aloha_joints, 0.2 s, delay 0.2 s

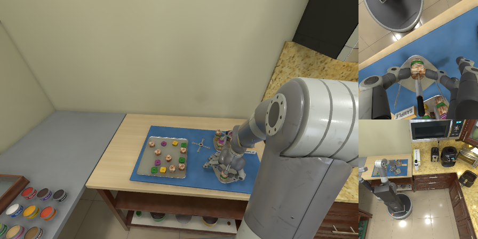R joints 15 11 -2 131 -3 41 -85, 443 -93 65, 5 6 -100, 62 78 8, 30, tips 0 -28 158, 30 100 174, 0 25 160, -30 100 174. Torso joints 733. Base. Head -2 39. Camera 26 154 754, 78 -3 -63, -4 -100 0
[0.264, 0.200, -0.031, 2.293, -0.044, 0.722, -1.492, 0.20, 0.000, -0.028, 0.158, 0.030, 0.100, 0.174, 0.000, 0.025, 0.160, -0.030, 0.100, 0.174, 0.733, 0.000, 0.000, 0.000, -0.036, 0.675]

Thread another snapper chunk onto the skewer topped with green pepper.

[0.264, 0.194, -0.031, 2.290, -0.048, 0.731, -1.492, 0.20, 0.000, -0.029, 0.158, 0.030, 0.100, 0.174, 0.000, 0.026, 0.160, -0.030, 0.100, 0.174, 0.733, 0.000, 0.000, 0.000, -0.036, 0.675]
